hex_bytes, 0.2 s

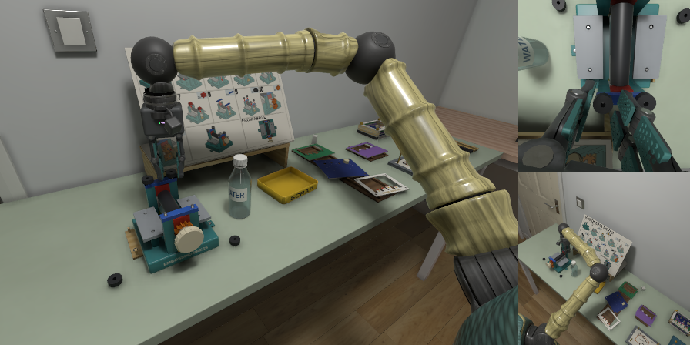R -195 305 548, 0 100 -1, -96 0 -28, 32. Base. Camera 458, 2 49 87, 100 -5 0

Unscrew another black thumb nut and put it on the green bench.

8077FD7FE8057E9D1DB7D800800800
